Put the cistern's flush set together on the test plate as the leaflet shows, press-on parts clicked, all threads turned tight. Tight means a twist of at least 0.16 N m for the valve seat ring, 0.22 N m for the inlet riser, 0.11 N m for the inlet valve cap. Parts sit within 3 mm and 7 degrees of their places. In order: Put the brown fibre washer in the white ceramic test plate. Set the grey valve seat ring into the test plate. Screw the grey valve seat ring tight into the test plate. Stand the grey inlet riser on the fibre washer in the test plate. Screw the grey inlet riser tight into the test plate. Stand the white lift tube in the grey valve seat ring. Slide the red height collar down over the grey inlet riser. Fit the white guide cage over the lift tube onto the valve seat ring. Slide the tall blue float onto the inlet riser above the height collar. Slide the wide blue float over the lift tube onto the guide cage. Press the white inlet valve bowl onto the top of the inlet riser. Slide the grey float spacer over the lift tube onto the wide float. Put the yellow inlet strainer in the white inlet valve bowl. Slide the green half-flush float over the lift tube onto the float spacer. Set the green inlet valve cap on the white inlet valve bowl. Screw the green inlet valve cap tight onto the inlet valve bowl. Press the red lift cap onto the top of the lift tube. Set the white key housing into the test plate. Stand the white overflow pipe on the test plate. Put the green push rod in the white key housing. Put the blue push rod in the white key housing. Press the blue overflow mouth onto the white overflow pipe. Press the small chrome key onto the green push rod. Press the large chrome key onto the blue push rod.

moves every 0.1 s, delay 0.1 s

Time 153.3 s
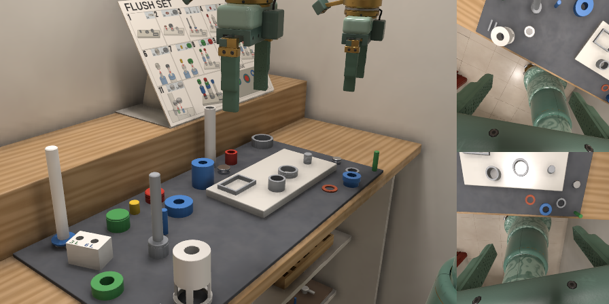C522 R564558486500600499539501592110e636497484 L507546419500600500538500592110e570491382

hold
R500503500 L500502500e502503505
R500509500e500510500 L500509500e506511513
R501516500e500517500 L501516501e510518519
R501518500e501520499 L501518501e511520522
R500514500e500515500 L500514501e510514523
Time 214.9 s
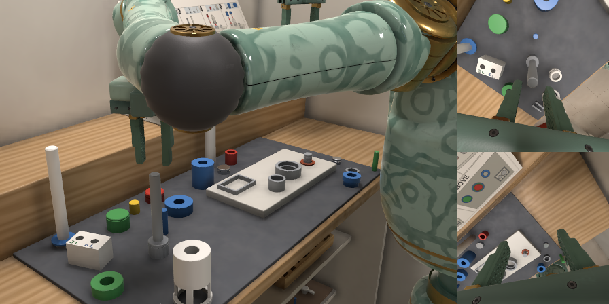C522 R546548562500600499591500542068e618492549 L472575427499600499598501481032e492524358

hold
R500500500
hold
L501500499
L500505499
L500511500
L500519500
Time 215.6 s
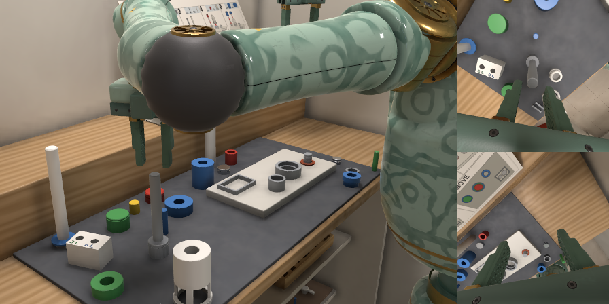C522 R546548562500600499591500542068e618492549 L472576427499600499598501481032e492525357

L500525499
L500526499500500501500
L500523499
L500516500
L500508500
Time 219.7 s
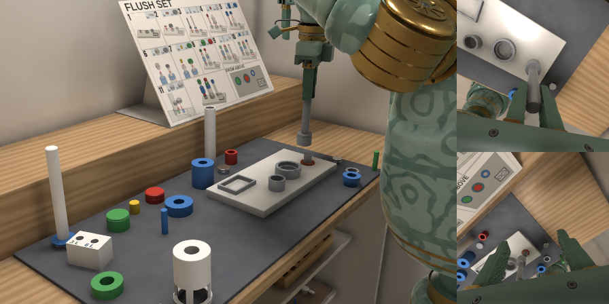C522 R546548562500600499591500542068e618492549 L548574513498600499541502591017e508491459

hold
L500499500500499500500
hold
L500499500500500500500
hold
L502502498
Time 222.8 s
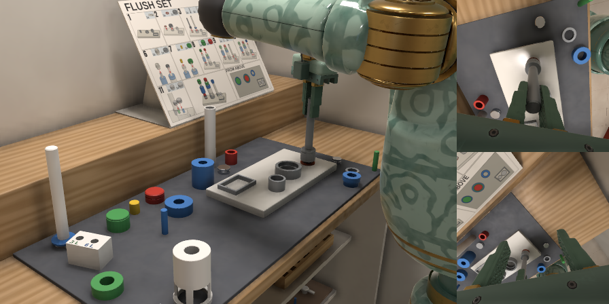C522 R546548562500600499591500542068e618492549 L549583513499600500532501405017e499520461

L500503497498557499500
L500503497498557499500
L500503497498545499500
L500503497498530499500e502516499
L500503496498522499500
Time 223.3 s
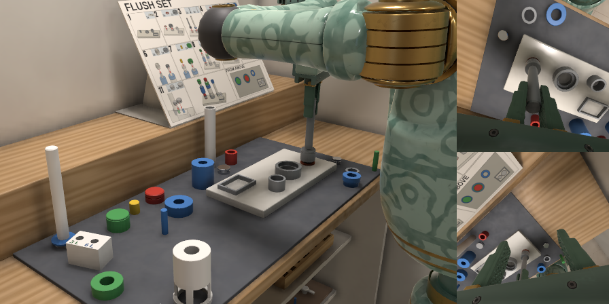C522 R546548562500600499591500542068e618492549 L549583514498600501445500416017e499529460

L500499499500498500500
hold
hold
hold
hold
L500499499500500500510
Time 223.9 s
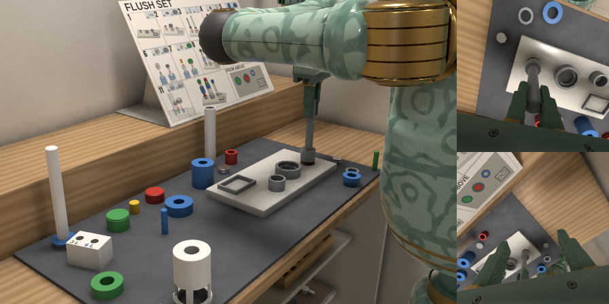C522 R546548562500600499591500542068e618492549 L549583514499600501443500418017e500531460

hold
L500500499500499500500
L500500499500483500500
L500499500500463500500
L500498500501451500500
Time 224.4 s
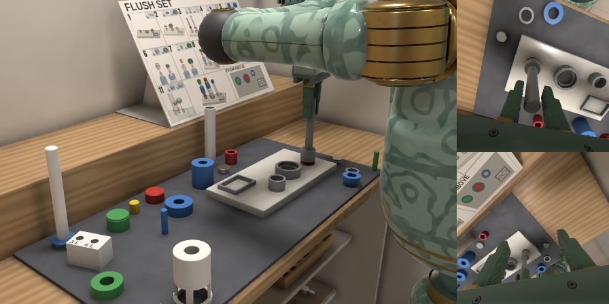C522 R546548562500600499591500542068e618492549 L549583513499600501450500413027e499530460

L501499499501448500500
L501499499501448500500
L501499499500448499500
L500499500500448499500
L500499500501449499500
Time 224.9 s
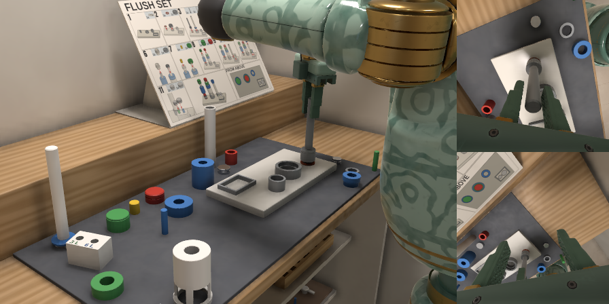C522 R546548562500600499591500542068e618492549 L549583513498600501539502408027e499520460

L501499500501448500500
L501499499500450500500
L501499499500465499500
L500499499500485499500
L500499499
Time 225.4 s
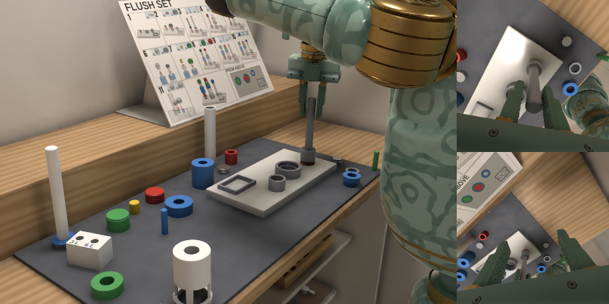C522 R546548562500600499591500542068e618492549 L550583513498600501595502468027e501511461

L500499500500500500500
hold
L501500500500500500473
hold
hold
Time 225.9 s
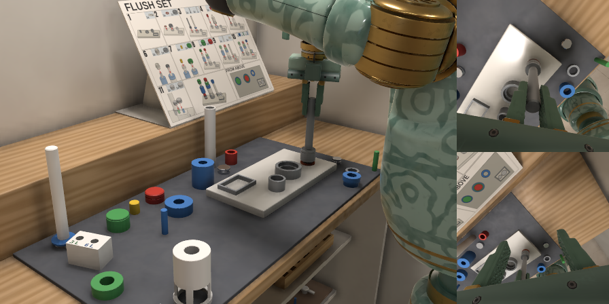C522 R546548562500600499591500542068e618492549 L550583513499600501596501471017e501511461

hold
L499500499500502501500
L499500499500517501500
L499500499500537501500
L499501499500550501500
L499501499499553501500
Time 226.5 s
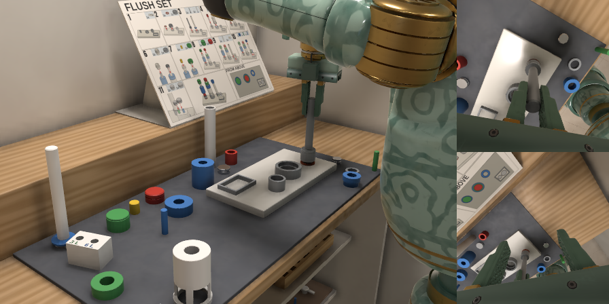C522 R546548562500600499591500542068e618492549 L550582513499600501585501448017e500513460

L499501499499554501500
L499501500500553501500e498522500
L499501500500553501500
L499501500500554501500
L499502500500553501500
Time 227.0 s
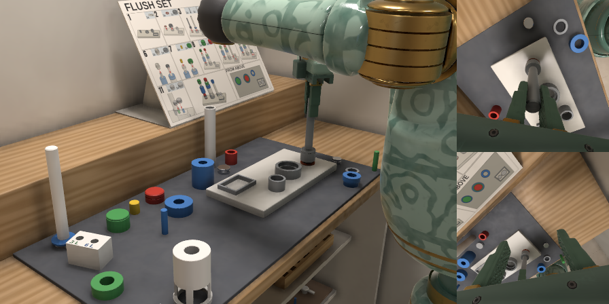C522 R546549562500600499591500542068e618492549 L550582513499600501506501400017e499524460

L499502500500553501500
L499502500500553501500
L499502500500553501500e503521500
L500502499500554501500
L500502499499553501500
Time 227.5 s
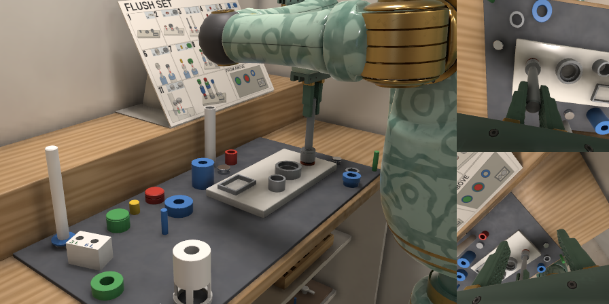C522 R546548562500600499591500542068e618492549 L550582514499600501422500437017e500533460

L500502499499554501500
L500502499499554500500e506522500
L501503499499553500500
L501503499499553501500
L501503498499553500500
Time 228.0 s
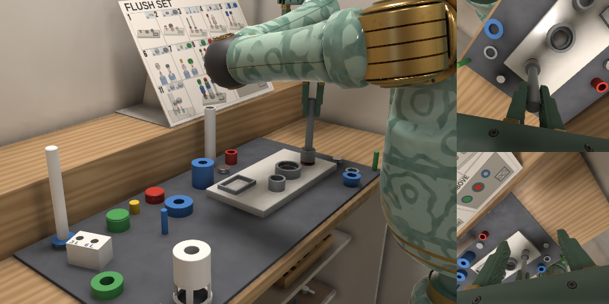C522 R546548562500600499591500542068e618492549 L550582514499600501404499527017e502542460

L501503498499553500500
L501503498499537500500e507515500
L501503498499516500500
hold
hold
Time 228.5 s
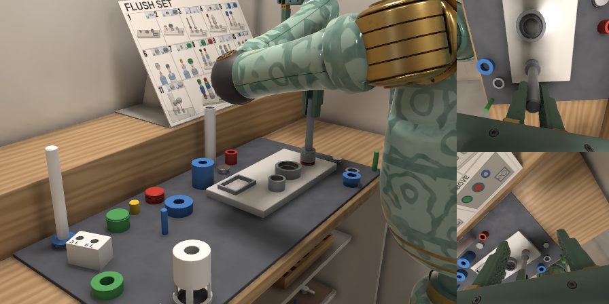C522 R546548562500600499591500542068e618492549 L550582514499600501444498583017e505549460

L500500499500500500500
hold
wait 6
L500499499500500500510
hold
L500500500500497500500
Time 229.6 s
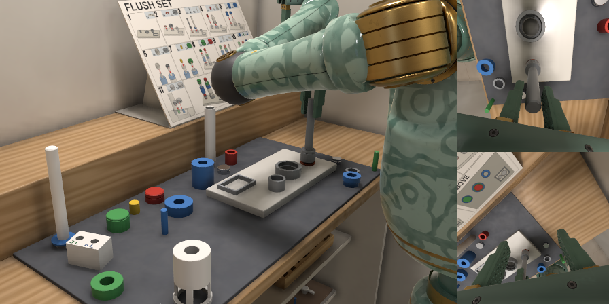C522 R546548562500600499591500542068e618492549 L549582514499600501445498583027e505549460

L501501500500480500500
L501502500500459501500
L500501500501447501500
L500500500501445500500e494484500
L500499500501445500500
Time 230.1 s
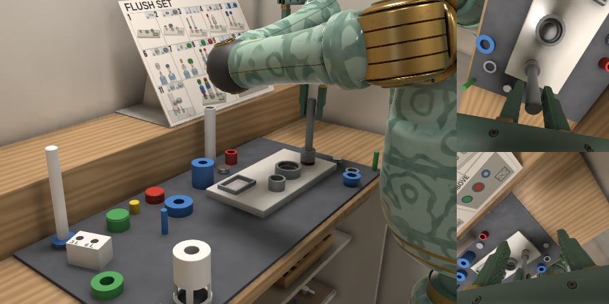C522 R546548562500600499591500542068e618492549 L550583514498600501408498539027e503544460

L500499500501444500500
L499499500501445500500
L499499500501446499500e495484499
L499499500501445499500
L500499499501445500500
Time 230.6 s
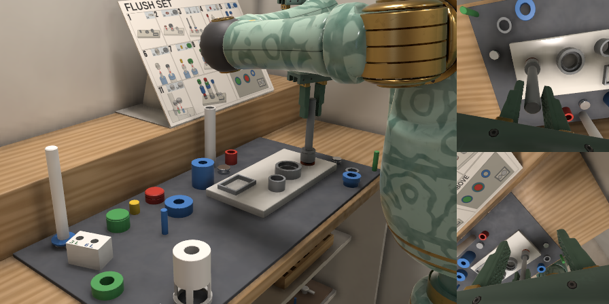C522 R546548562500600499591500542068e618492549 L549583514499600501417500444027e500534460

L500498499500445500500
L501498499500445500500
L500499500501445500500e500484501
L500499499501445499500
L500499499501445499500
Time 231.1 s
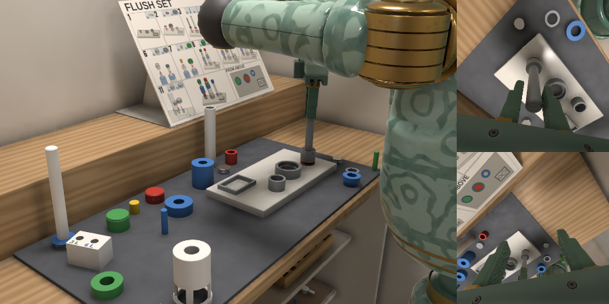C522 R546548562500600499591500542068e618492549 L549583513498600501502501400027e499524461

L501499499500445499500
L501499499500445500500
L501499500500448500500
L501499500501465500500
hold
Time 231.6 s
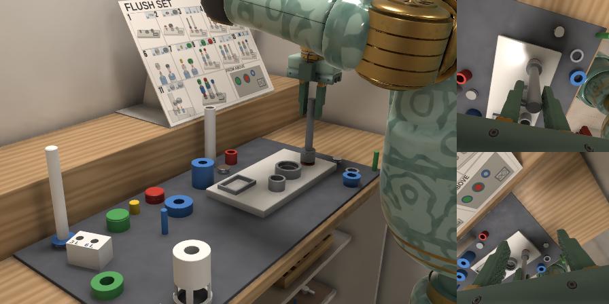C522 R546548562500600499591500542068e618492549 L549583513498600501583502444027e500514461

L500499499500497499500
hold
L500500500500500500473
hold
L499500500
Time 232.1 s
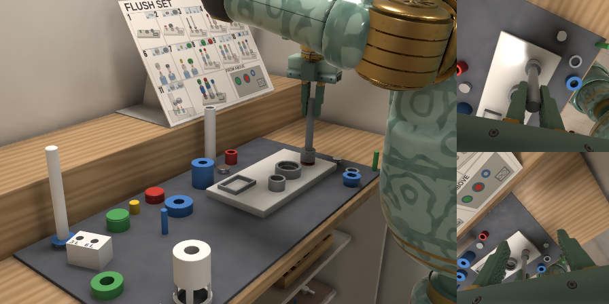C522 R546548562500600499591500542068e618492549 L550583513499600501586501449017e501513461

hold
L499500500500510501500
L499500500500530501500
L499500500500546501500
L499500500500553501500
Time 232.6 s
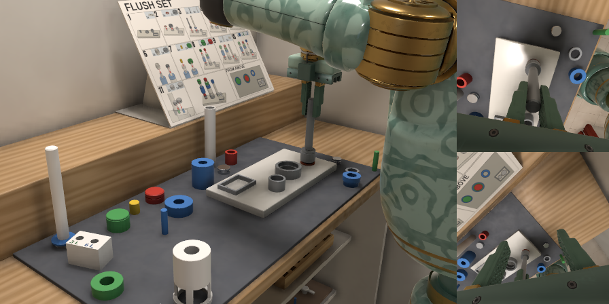C522 R546548562500600499591500542068e618492549 L550583513499600501569501428017e500515461

L499501500500554501500
L499501500500553502500
L499501500500553502500e500521500
L499501500500553501500
L499501500500553501500
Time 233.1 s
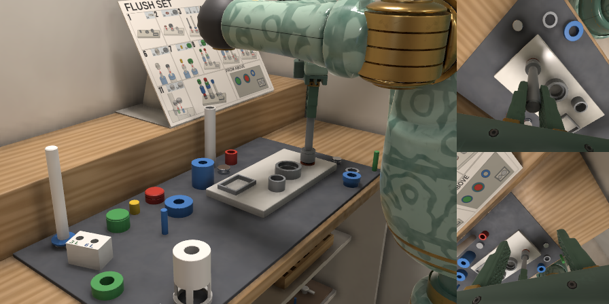C522 R546548562500600499591500542068e618492549 L550583513499600501480501402017e499525460

L499501500500553501500
L500501500500553501500
L500502500499553501500
L500502500499553501500e505521500
L500502499499553501500
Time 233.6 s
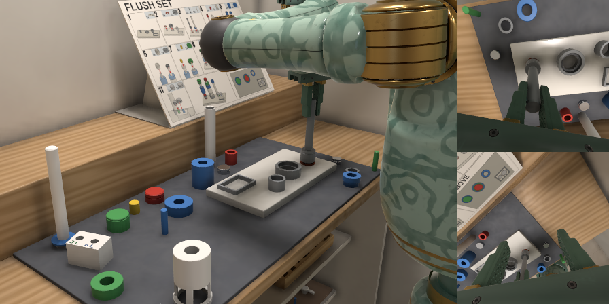C522 R546548562500600499591500542068e618492549 L550583514499600501409499459017e500534460

L500502499499554501500
L500502499499553500500
L501502499499553500500
L501502498499553501500e508520501
L501502498499554501500
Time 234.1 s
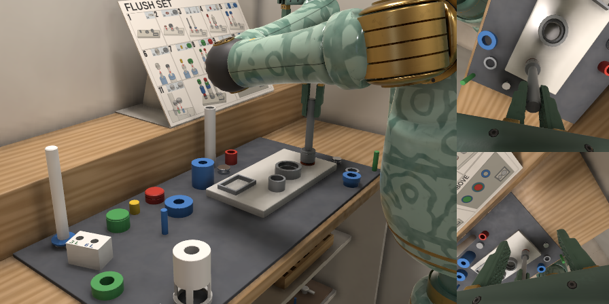C522 R546548562500600499591500542068e618492549 L550582514499600502414498551017e502543460

L501503498499553500500
L501503498499543500500
L501503498499523500500
hold
hold
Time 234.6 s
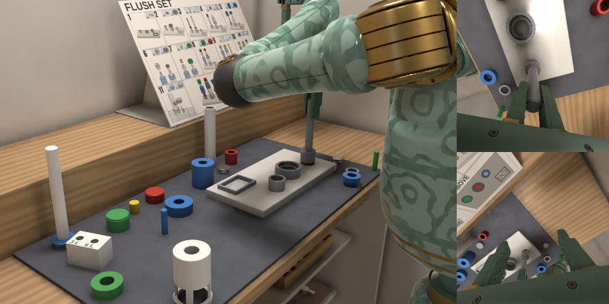C522 R546548562500600499591500542068e618492549 L550582514499600502466498594017e506550460

L500500500500500500500
hold
hold
hold
L500500499500500500510
hold
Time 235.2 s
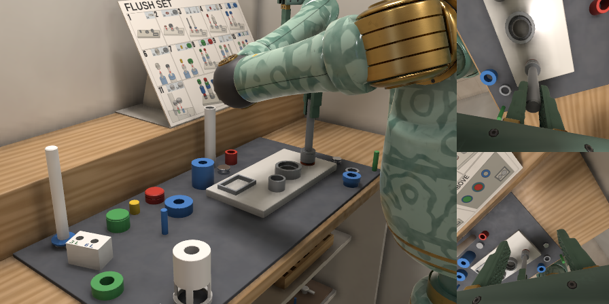C522 R546548562500600499591500542068e618492549 L550582514499600501466498594017e506550460

hold
hold
L501499500500499500500
L501500500500484500500
L501501499500464500500
L500501499500451500500
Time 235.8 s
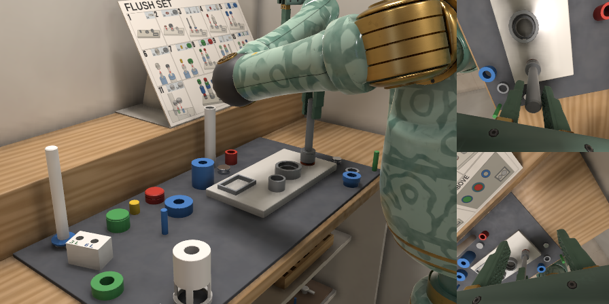C522 R546548562500600499591500542068e618492549 L550583514499600501452498588027e505550460

L500500500501447500500e494484501
L500500501501447500500
L500499500501448500500
L499499500501448500500
L499499500501448500500
